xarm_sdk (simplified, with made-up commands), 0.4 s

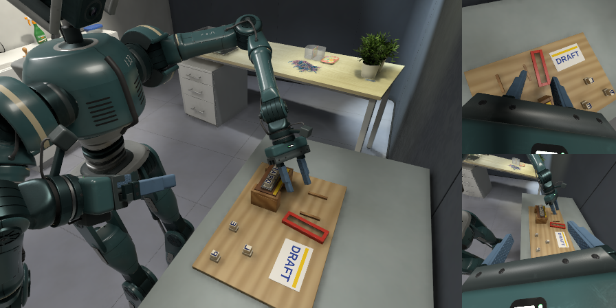R 383 -205 343, 18 88 -44, 93 -1 37, 110. L 580 122 129, 51 -37 -78, -57 -82 1, 49. Base. Camera 691 -448 675, -38 69 -61, 89 46 -4
right.set_servo_cartesian([383.0, -205.3, 342.7, 140.2, -55.0, 123.8])
right.set_gripper_position(850)
left.set_servo_cartesian([580.0, 122.1, 129.4, 179.5, -39.1, -34.7])
left.set_gripper_position(377)
base.move(0.0, 0.0, 0.0)

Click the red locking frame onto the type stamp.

right.set_servo_cartesian([383.0, -205.5, 342.8, 140.2, -55.1, 123.8])
left.set_servo_cartesian([609.6, 90.0, 116.8, 179.8, -35.8, -16.7])
left.set_gripper_position(421)
base.move(-0.1, -0.1, 0.0)
